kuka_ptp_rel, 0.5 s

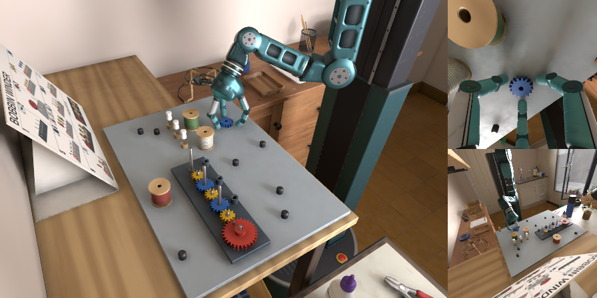R joints 36 -10 122 29 -84 135, 336 -122 948, 0 0 -100, -98 -22 0, 57, tips 0 -37 153, 32 18 152, -32 18 152. Torso joints 820. Base. Camera 761 565 1537, -39 -64 -66, -86 51 1

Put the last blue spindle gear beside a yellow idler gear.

GRIP(38.8)
SET_thumb({thumb_x 0.0, thumb_y 8.5, thumb_z 0.0})
SET_index({index_x -8.4, index_y -4.6, index_z -0.4})
SET_middle({middle_x 8.6, middle_y -4.8, middle_z -0.4})
